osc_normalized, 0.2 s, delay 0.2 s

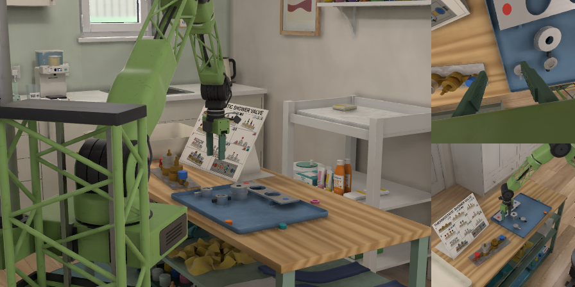R 911 73 132, 1 0 -100, -62 -79 0, 68. Base. Camera -1147 -697 628, 92 34 -20, 35 -94 0

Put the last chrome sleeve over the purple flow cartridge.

[-0.144, -0.233, -0.102, 0.005, -0.008, 0.066, -0.31, 0.000, 0.000, 0.000]
